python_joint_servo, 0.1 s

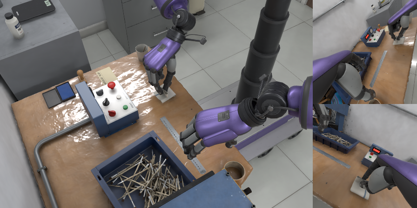R joints 52 32 -100 111 -2 -67 105, 605 -45 45, 12 23 -97, 99 5 13, 0, tips 27 70 216, 29 94 219, 11 79 110, -18 75 98, -39 73 89. L joints 60 67 -88 117 48 -38 30, 631 359 157, 0 0 -100, -82 57 0, 112, tips 26 -13 218, 37 -151 219, 7 -151 219, -22 -152 213, -48 -156 191. Torso joints 639. Camera 1043 774 1129, -27 -55 -79, -87 50 -5
right.servo_j([0.908, 0.558, -1.750, 1.945, -0.029, -1.163, 1.834])
right.gripper.move(0.000)
right.move_thumb(0.027, 0.070, 0.216)
right.move_index(0.029, 0.094, 0.219)
right.move_middle(0.011, 0.079, 0.110)
right.move_ring(-0.018, 0.075, 0.098)
right.move_little(-0.039, 0.073, 0.089)
left.servo_j([1.049, 1.169, -1.537, 2.049, 0.835, -0.668, 0.527])
left.gripper.move(0.112)
left.move_thumb(0.026, -0.013, 0.218)
left.move_index(0.037, -0.151, 0.219)
left.move_middle(0.007, -0.151, 0.219)
left.move_ring(-0.022, -0.152, 0.213)
left.move_little(-0.048, -0.156, 0.191)
torso.move(0.639)

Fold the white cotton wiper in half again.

right.servo_j([0.905, 0.558, -1.750, 1.943, -0.032, -1.161, 1.835])
right.move_thumb(0.030, 0.102, 0.203)
right.move_index(0.035, 0.061, 0.204)
right.move_little(-0.038, 0.073, 0.089)
left.servo_j([1.049, 1.169, -1.537, 2.048, 0.835, -0.668, 0.527])
left.move_ring(-0.022, -0.153, 0.213)
